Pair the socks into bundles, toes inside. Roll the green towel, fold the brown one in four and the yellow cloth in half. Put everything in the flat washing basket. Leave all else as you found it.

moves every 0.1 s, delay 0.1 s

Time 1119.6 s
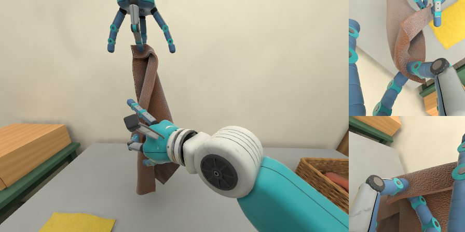C522 R479539318425526561563497578000t500494619i584500618m500504617r425500622e571551241 L479490337500600501501501400000t500509620i576500622m500495618r424500622e421453298 E503522

R523502503499491489500 L503499494500496500500
R522501503499492489500m500478482 L502500493500496500500
R521500503499492488500e530480527 L502499493500495500500
R520498504498491488500 L503499493500495500500
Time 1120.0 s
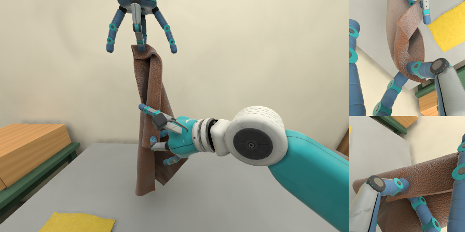C522 R488541319424538552553490584000t500494620i584500618m500504618r425500622e582546248 L480490335500600501506501400000t500509620i576500622m500495618r424500622e420453297 E503522

R521498504498491488500 L504500493500496500500
R521498504499493490500 L503500494500497500500
R520497504499495492500 L502500493500497500500
R520495504499495494500 L502499492500497499500
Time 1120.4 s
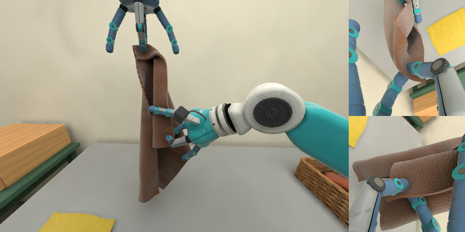C522 R498541321426553542539483591000t500494620i584500618m500504618r425500622e595535260 L482490333500600501513501401000t500509620i576500622m500495618r424500622e420453297 E503522

R520495504499495494500 L502499493500498499500
R520494505500495493500 L503500494500498500500
R520493506500495493500 L503501494500497500500
R520492506499495493500 L503500493500497500500
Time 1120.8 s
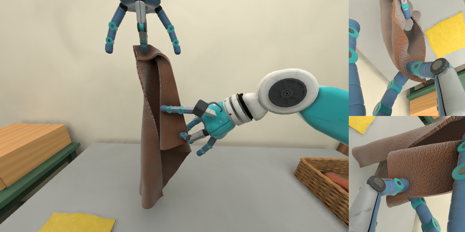C522 R507539323429560536530480593000t500494620i584500618m500504618r425500622e601528264 L483491330500600500517500401000t500509620i576500622m500495618r424500622e420453297 E503522

R519491506499495493500 L502500493500498500500
R519491505499495493500 L502500493500498500500
R519491505499495494500 L503500493500497500500
R518490505499495494500 L503500493
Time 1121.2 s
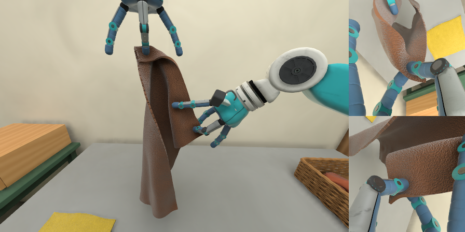C522 R514537326432567530522479595000t500494620i584500618m500504618r425500622e605522267 L484492328500600500520500402000t500509620i576500622m500495618r424500622e420453298 E503522

R518490505499496493500 L503500493500498500500
R517489505499495493500 L503501492500497500500
R516489505500495493500 L503501492500497500500
R515488505500495493500 L503501492500497500500
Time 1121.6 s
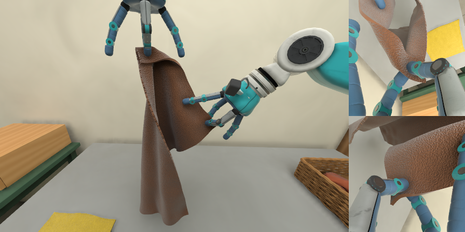C522 R523533329438575524512478597000t500494620i584500618m500504618r425500622e609514271 L485493325500600500524500403000t500509620i576500622m500495618r424500622e420453298 E503522

R515487504499495492500 L503501491500497500500
R515485504499494492500 L503501491500498500500
R515483504499494492500 L503501491500498500500
R515481505499495492500 L504501491500497500500
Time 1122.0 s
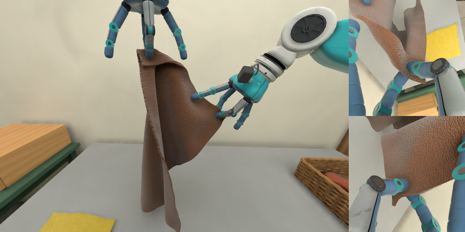C522 R530528331445582519501478598000t500494620i584500618m500504618r425500622e610506274 L487494322500600500528500404000t500509620i576500622m500495618r424500622e420454298 E503522

R514480505499495492500 L504502491500497500500
R513480504499494492500 L504502490500497500500
R513479503499494492500 L504502490500497500500
R513479503499494492500 L504502489500497499500
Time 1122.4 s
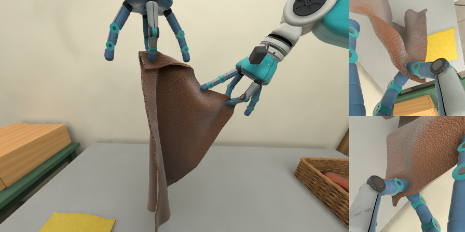C522 R535521333453587514492480598000t500494620i584500618m500504618r425500622e609499278 L488495319500600500532500405000t500509620i576500622m500495618r424500622e420454298 E503522

R512480502499495492500 L504503489500497499500
R510481501499495492500 L504503489500497500500
R509481500499494492500 L505503488500497500500
R509482499499493491500 L506503487500497500500
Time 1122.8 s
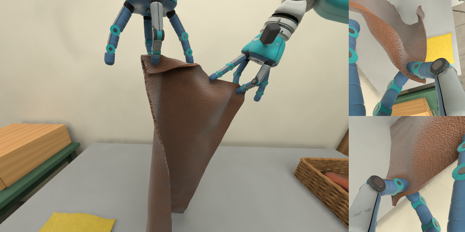C522 R541512334464593509480483597000t500494620i584500618m500504618r425500622e608488282 L490497314500600500537500407000t500509620i576500622m500495618r424500622e421455298 E503522

R508483497499492489500 L506504486500496500500
R507484495499492488500 L506505485500495500500e503498500
R506484493499492488500e494475506 L506506484500496500500
R505484491499491488500e498470503 L507506483501496500500
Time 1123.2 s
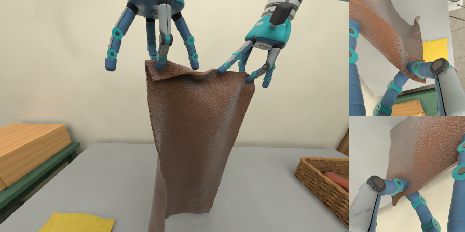C522 R545506333477597504469488594000t500494620i584500618m500504618r425500622e605482284 L492500309500600500542500409000t500509620i576500622m500495618r424500622e421455298 E503522

R506484490499491488500e497472502 L508506482501496500500
R505485489498492489500e498473500 L509506482500496500500
R504486489498492490500e497474500 L508506483500496500500
R503491492499495493500e499484499 L505504488500497500500
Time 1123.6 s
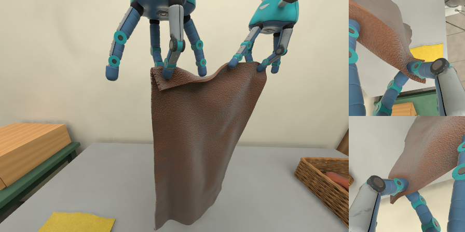C522 R548500329496600500454498589000t500494620i584500618m500504618r425500622e604467285 L496503301500600500548500412000t500509620i576500622m500495618r424500622e425455299 E503522

hold
hold
hold
hold
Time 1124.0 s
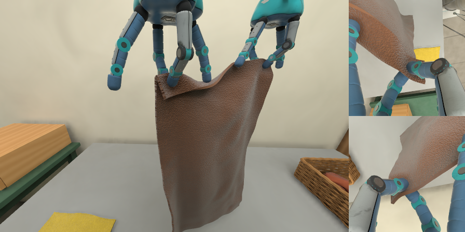C522 R549499328500600500451500587000t500493620i584500618m500504618r425500622e604466285 L497504299500600500549500413000t500509620i576500622m500495618r424500622e425455299 E503522

R499498499 E496508
E487532
E475561
E466582
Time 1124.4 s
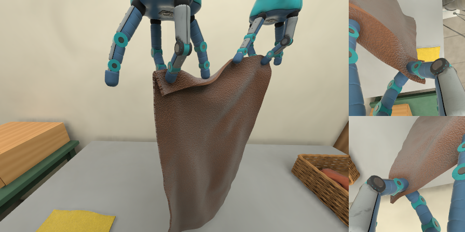C524 R547498329500600500450500587000t500494620i584500618m500504618r425500622e602465287 L496503299500600500551500414000t500509620i576500622m500495618r424500622e424454297 E502524

E466583
E475562
hold
hold
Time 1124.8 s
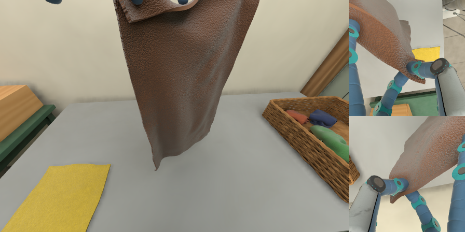C544 R532490337500600500438500578000t500494620i584500618m500504618r425500622e593458304 L486496301500600500563500422000t500509620i576500622m500495618r424500622e415447288 E494544

hold
hold
hold
hold
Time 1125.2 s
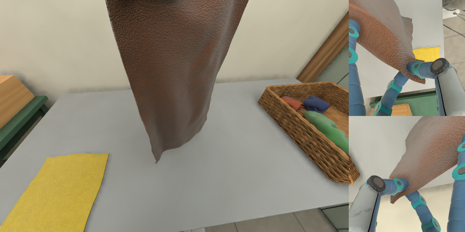C546 R530490338500600500437500578000t500494620i584500618m500504618r425500622e592457305 L485496301500600500564500423000t500509620i576500622m500495618r424500622e414446288 E493546

hold
hold
hold
hold
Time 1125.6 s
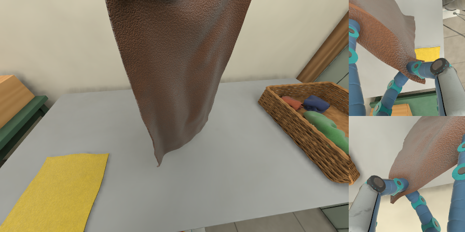C546 R530490338500600500437500578000t500494620i584500618m500504618r425500622e592457305 L485496301500600500564500423000t500509620i576500622m500495618r424500622e414446288 E493546

hold
hold
hold
hold
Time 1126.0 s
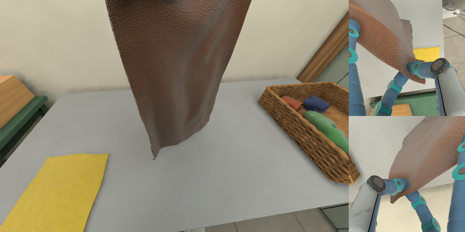C546 R530490338500600500437500578000t500494620i584500618m500504618r425500622e592457305 L485496301500600500564500423000t500509620i576500622m500495618r424500622e414446288 E493546

hold
hold
hold
hold
